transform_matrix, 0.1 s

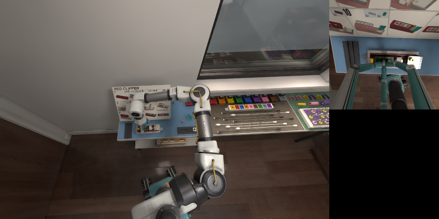R 512 -26 60, 0 0 -100, -74 -67 0, 4, tips 0 -11 199, 8 5 199, -4 2 198. Base. Head -22 60. Camera 100 -31 1013, 46 -19 -87, -38 -92 0
matrix: 0.673 -0.740 0.002 0.512 -0.740 -0.673 0.003 -0.026 -0.001 -0.003 -1.000 0.060; gripper: 0.004; thumb: 0.000 -0.011 0.199; index: 0.008 0.005 0.199; middle: -0.004 0.002 0.198
base: 0.000 0.000 0.000
head: -0.392 1.049

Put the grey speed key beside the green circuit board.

matrix: 0.666 -0.746 0.000 0.511 -0.746 -0.666 -0.003 -0.026 0.002 0.002 -1.000 0.056; gripper: 0.000; thumb: 0.000 -0.008 0.198; index: 0.005 -0.001 0.197; middle: -0.003 0.002 0.197
